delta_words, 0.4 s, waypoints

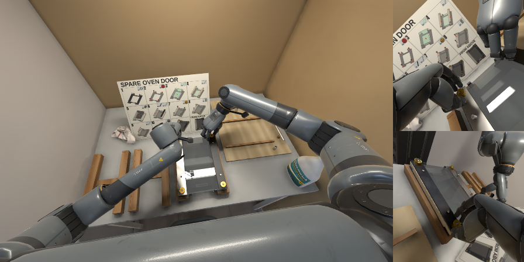R 74 610 402, -1 100 1, -82 0 -57, 24, tips 16 28 123, 26 71 126, 6 66 124, -13 41 59. L -91 609 378, 1 100 0, 0 0 -100, 23, tips 17 -27 123, 25 -66 124, 6 -67 125, -13 -40 66. Base. Camera 658, 0 82 57, 100 0 0

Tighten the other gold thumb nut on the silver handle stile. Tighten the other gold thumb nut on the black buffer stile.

R right 1 away 1 ccw 28 close 3t500500500i499493498m500499500r500500500 L down 1 ccw 28 tipleft 1 open 1t500499500i500500500m500500500r500500500
